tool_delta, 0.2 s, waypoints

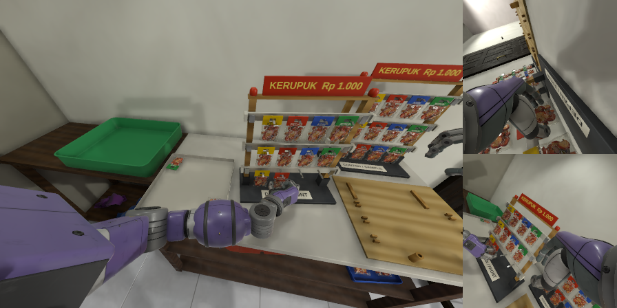R 462 228 245, -20 91 37, -44 -42 79, 30, tips 15 24 124, 21 69 125, 3 69 125, -12 70 121. L 189 476 384, 2 29 96, -100 1 1, 46, tips 14 -16 124, 23 -77 126, 6 -78 125, -10 -41 61. Base. Head 29 40. Camera 1271, 0 64 76, 100 0 0

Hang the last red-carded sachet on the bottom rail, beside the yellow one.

R500500500t500499500i500501500m500500500r499500501 L499500509500500500486t500496500i500502500m500502500r500500501 B500500500 E500500
